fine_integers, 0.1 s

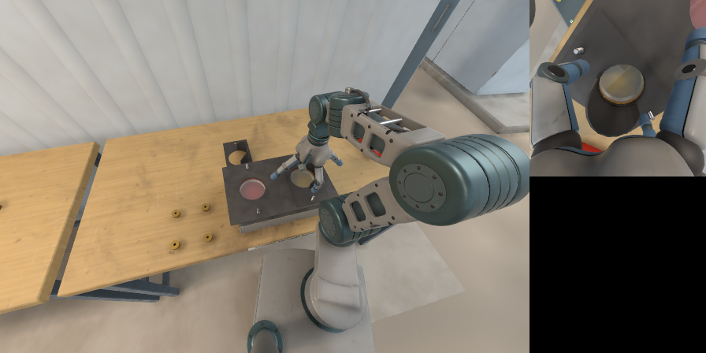R 422 76 143, 0 1 -100, 93 37 0, 125, tips 0 -72 157, 122 0 139, 0 72 157, -122 0 139. Base. Head 7 55. Camera 11 172 685, 56 7 -82, 13 -99 0
42150,7571,14297,-17684,-25950,-97,12489,0,-7198,15708,12236,0,13942,0,7192,15721,-12238,0,13941,0,0,0,1308,9660

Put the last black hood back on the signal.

42239,7690,16589,-17684,-25950,-95,12470,0,-7172,15711,12380,0,13858,0,7223,15678,-12381,0,13857,1,0,1,1294,9651
